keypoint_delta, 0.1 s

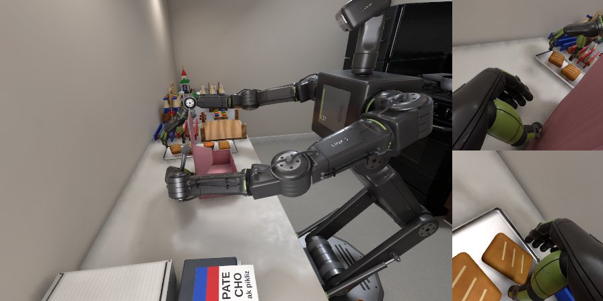R -283 432 997, -3 99 10, -91 1 -41, 72, tips 15 3 125, 21 90 125, 4 90 125, -13 90 122, -27 90 108. L -165 425 688, 36 51 78, 91 -1 -42, 36, tips 15 -22 124, 21 -73 125, 4 -72 126, -13 -73 121, -28 -74 109. Base. Camera 1312, -2 44 90, 100 5 0

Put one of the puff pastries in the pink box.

R501514499504501502496500498t500500500i500499500m500499501r500500500l500500500 L500500500504500498496500502t500500499i500500500l500500500 B500500500
